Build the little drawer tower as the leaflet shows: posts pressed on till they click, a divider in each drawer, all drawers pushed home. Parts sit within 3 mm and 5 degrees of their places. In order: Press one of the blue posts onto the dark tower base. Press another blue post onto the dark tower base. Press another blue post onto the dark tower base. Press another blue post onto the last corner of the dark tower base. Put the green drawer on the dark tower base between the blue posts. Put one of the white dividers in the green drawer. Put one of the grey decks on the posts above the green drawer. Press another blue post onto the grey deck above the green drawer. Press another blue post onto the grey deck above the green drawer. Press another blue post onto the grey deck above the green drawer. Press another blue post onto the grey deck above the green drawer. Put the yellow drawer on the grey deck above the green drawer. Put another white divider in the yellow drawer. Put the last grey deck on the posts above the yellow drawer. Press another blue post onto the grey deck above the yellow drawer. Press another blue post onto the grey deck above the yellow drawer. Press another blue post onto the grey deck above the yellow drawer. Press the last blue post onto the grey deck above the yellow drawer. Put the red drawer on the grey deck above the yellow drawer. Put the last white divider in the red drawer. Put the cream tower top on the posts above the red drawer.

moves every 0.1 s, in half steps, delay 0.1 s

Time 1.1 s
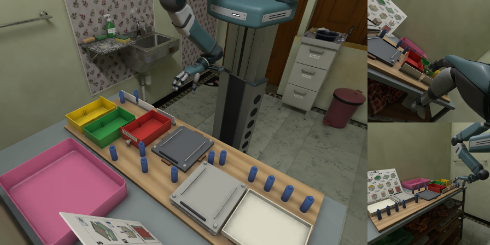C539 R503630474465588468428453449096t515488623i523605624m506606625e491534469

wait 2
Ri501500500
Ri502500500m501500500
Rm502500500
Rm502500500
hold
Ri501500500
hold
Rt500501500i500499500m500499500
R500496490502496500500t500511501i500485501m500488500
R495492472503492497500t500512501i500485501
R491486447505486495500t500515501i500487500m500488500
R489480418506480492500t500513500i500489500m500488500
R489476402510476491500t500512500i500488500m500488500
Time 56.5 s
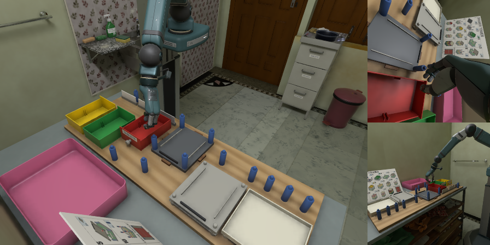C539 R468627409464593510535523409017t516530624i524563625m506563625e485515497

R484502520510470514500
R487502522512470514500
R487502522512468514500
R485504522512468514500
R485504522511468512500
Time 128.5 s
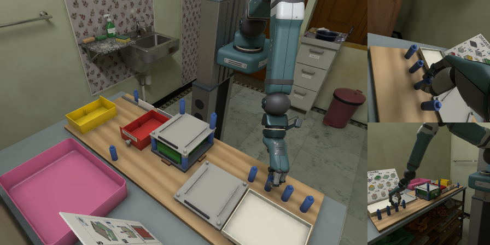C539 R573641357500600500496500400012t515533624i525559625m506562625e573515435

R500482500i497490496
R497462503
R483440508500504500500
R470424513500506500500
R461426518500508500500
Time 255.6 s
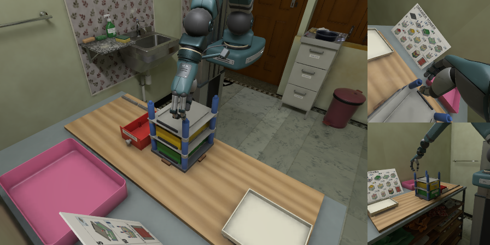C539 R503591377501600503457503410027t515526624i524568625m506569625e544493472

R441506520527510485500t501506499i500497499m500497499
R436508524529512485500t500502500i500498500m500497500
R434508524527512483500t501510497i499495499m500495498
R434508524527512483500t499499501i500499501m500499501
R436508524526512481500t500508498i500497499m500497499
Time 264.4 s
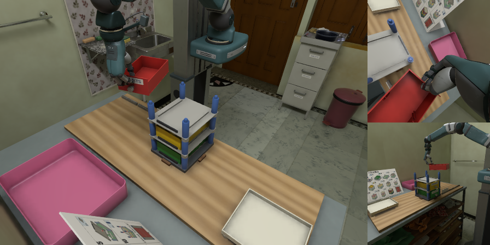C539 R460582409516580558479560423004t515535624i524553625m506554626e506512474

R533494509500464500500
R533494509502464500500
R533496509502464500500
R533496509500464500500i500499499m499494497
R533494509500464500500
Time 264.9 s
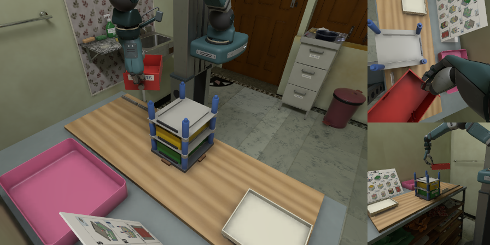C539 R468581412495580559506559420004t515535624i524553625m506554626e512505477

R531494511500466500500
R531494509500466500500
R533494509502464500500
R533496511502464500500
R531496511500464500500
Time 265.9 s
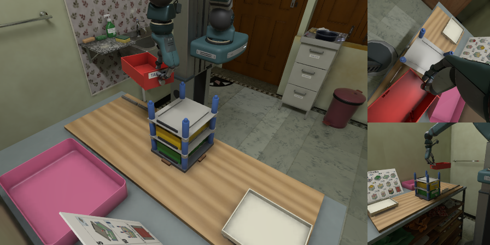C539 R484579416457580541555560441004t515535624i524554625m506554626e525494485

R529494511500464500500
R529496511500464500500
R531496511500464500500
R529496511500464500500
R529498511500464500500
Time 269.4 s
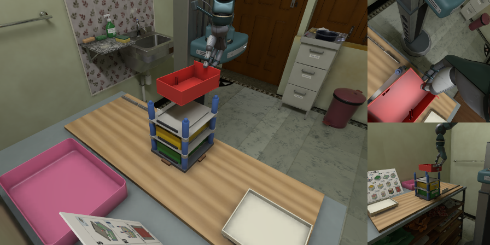C539 R522579428462578449549563560004t515534625i524554625m506553625e543481513

R497502503498496500500
R495506505498490500500
R495508505499486502500
R495512505499486502500
R497524505498490500500
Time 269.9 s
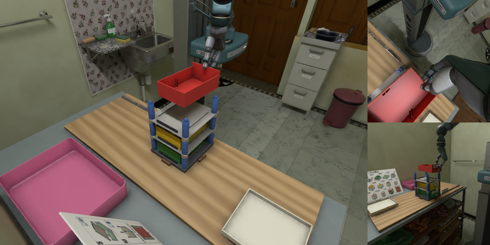C539 R522581429466577446544564563004t515534625i524554625m506553625e543480514

R499536502498494500500
R500548500
R500556500
R500548500
R500534502
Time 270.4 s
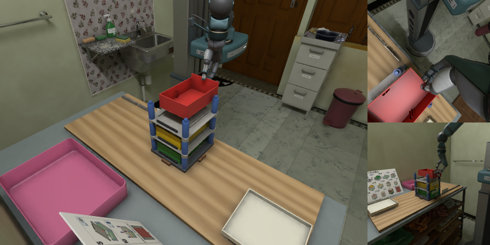C539 R522591429468577444541564565004t515534625i524554625m506553625e542481509

R500516502
hold
hold
hold
hold
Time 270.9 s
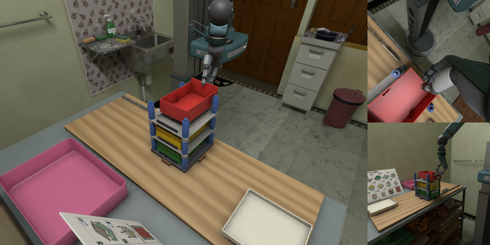C539 R522596429468577444541564565004t515534625i524554625m506553625e542482506

R500504502
R500510502498498500500
R500514502
R500516500
R497510497500500500500
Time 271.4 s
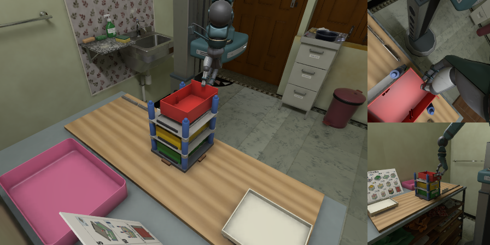C539 R522598429468576444540565565004t515534625i524554625m506553625e541482505

R494502493502500500500
R493498489504500499500
R490498486504500499500
R488500482504500499500
R485498479504500499500
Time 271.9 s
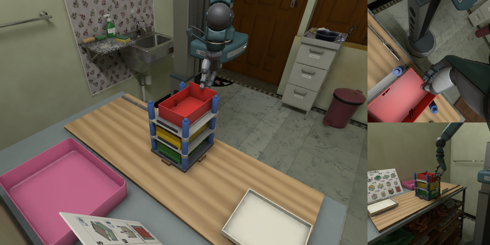C539 R520599427469578446541562567004t515534625i524554625m506553625e540484501

R486498483
R488500486
R494500493
hold
hold
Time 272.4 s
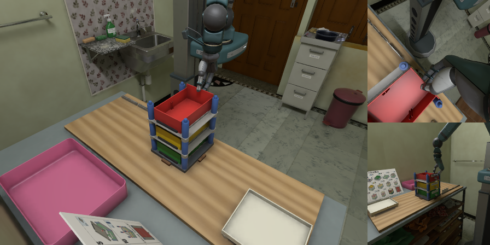C539 R517599423469579448541561568004t515534625i524554625m506553625e539485497

R500500500500500500500t499505499m500498499
Rt500501500i500499500m500499500
Rt500498500i500502500m500502500
Rt500496500i500505500m500505500
Rt500494499i501509500m500510500
Rt500496499i500508500
Rt500500499
Rt500502500
R500488500i500500501m501500500
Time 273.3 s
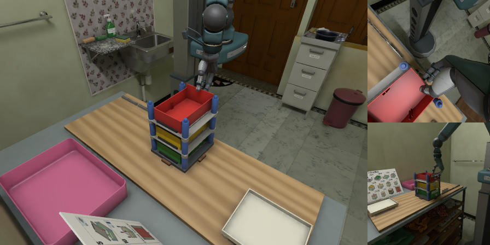C539 R517599423469579447541561568019t515528624i524562625m506562625e539485497

R500470500
R498456500500502500500
R498450500498506500500
R497458503496514501500t500501500i500499500m500499500
R493476506496522501500
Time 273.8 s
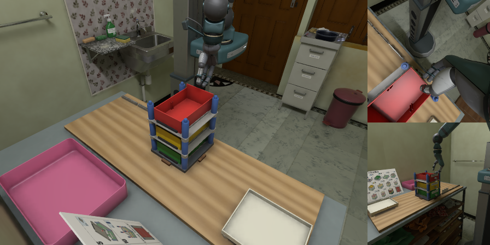C539 R517591423468579448542562567017t515530624i524563626m507563625e540483502

R489492507494528499500
R487500507492534500500
R488502509492536500500
R490500509492536500500
R489500507491534498500
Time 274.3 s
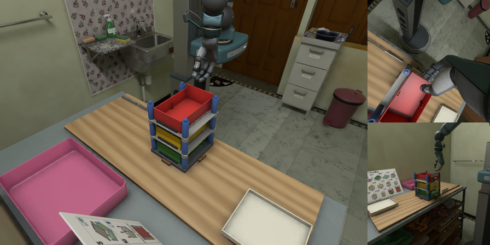C539 R514588425455576453556565551016t515531624i524562626m507562625e540482506

R487502507491534498500
R487500507489536498500
R488500509489536498500
R488500509491534496500
R487500507491534496500
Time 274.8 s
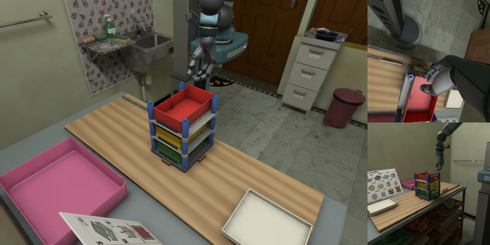C539 R510588427442573463570567523016t515531624i524562626m507562625e540482509

R489500505491536496500
R489500507491536496500
R487500507491534496500
R485500508491534496500
R487500507488534495500
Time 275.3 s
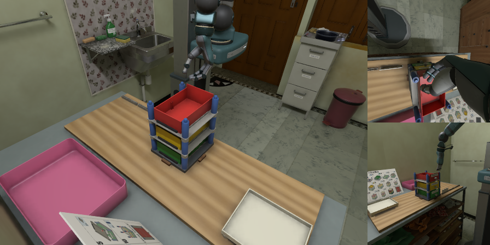C539 R506588430435573479575565490016t515531624i524562626m507562625e540481511

R487500507488534495500
R485500508490534494500
R485500508490534494500
R487500507490534494500
R485500508488534495500
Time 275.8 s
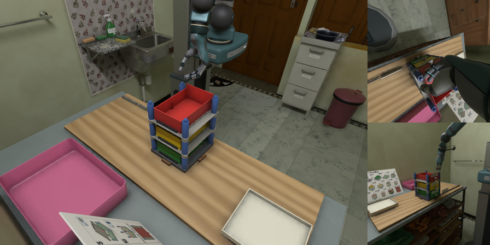C539 R503588433434575493571559462016t515531624i524562626m507562625e540481513

R485500508488534493500
R485500506488534493500
R485500506488534493500
R485500508488534493500
R486500510488534493500
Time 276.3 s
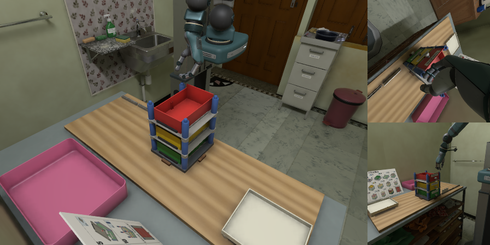C539 R499588435439579506556548432016t515531624i524562626m507562625e540480515

R484502510488532493500
R483504508488532493500
R485506508487534491500
R485508508487534491500
R483510508487532491500
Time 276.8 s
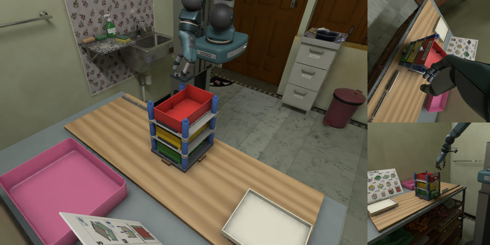C539 R495589438450585515534535413016t515531624i524562626m507562625e540480517

R483514508487532491500
R484520510486532491500
R484528510486532491500
R484536510486532491500
R484542510486530491500
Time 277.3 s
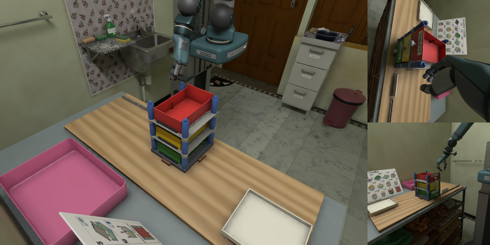C539 R492594440463591517508522403016t515531624i524562626m507562625e538480516

R484548510486530491500
R484552510484532492500
R484556510483532490500
R484556510483532490500
R484556512484530492500
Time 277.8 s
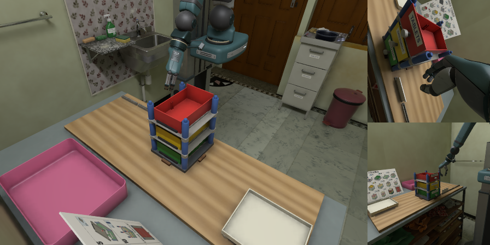C539 R488608442476596513479508403016t515531624i524562626m507562625e532483507

R488544511488522493500
R495520505495510497500
R499504502
hold
R498500500500500500500
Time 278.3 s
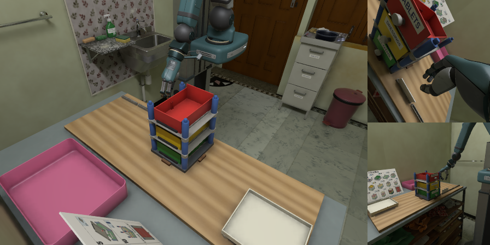C539 R486617444483598508464501407016t515531624i524562626m507562625e526486501

R494512501495508497500
R491536506488520495500
R486554512484528492500
R484558512483530490500
R486552512484526492500
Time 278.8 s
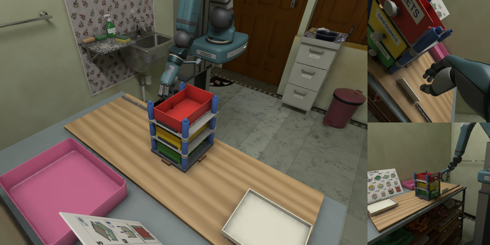C539 R484624445488599503452496412016t515531624i524562626m507562625e520490496

R490540509486520493500
R493524506493512496500
R497510503498506499500
hold
hold
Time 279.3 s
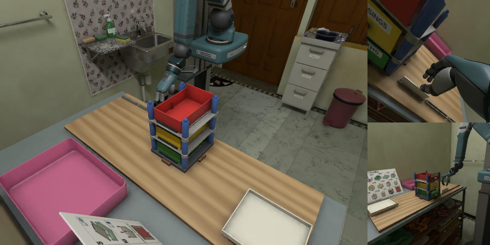C539 R482633446494600494438492422016t515531624i524562626m507562625e512497489

hold
hold
R500510502
R502524501
R502538500
R500544500
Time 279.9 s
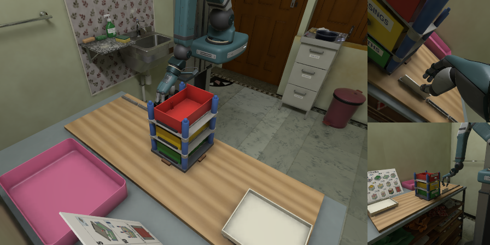C539 R483635447494600494438492422016t515531624i524562626m507562625e511499487

R500538500
R500528500
R502514500
hold
R500500500500500502500
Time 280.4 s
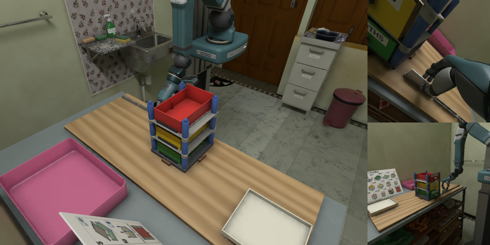C539 R483644446494600494438492422016t515531624i524562626m507562625e506506481

Rt500505500i500494500m500495500
R500500500500500500500
Rt500505500i500493500m500495500
Rt500505500i500493500m500494500
Rt500504500i500494499m500495500
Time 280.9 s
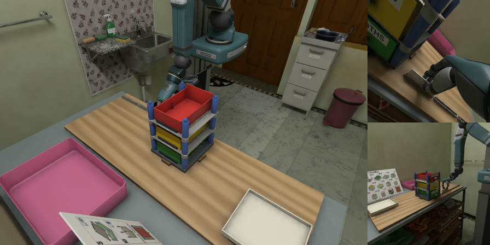C539 R483644447493600494438491422005t516536624i524556626m507557625e506506480

Rt500505500m500494500
Rt500503499i499496499m500498499
Rt501510496i498494498m499497497
Rt501516494i497490497m499494496
Rt502518493i497490496m499493496
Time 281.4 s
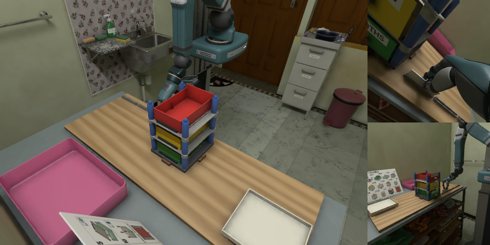C539 R483644447493600494438491422000t515538624i524552626m506553625e506506480

Ri497490496
Ri497490496
hold
hold
R500488500
R500472500
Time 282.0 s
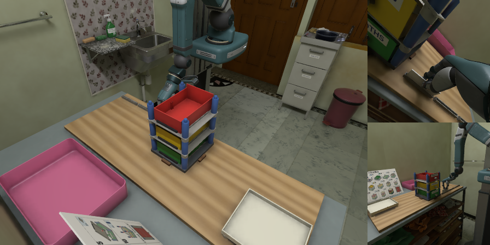C539 R483644447493600494438491422000t515539624i525551626m506552625e506506480

R500446500
R500422498
R489406488500498502500
R480402478502496501500
R472404470502496501500
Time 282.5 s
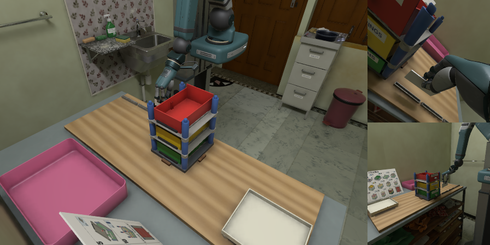C539 R481625445492600494439491421000t515539624i525551626m506552625e516493492

R469404466503496503500
R467404467503496503500
R467406467503496503500
R469408466
R470412468503496503500
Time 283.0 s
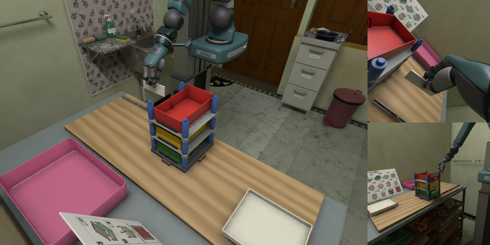C539 R472599436490599497442491419000t515539624i525551626m506552625e528484508

R478430476
R486454485
R492478492
R497494497
hold
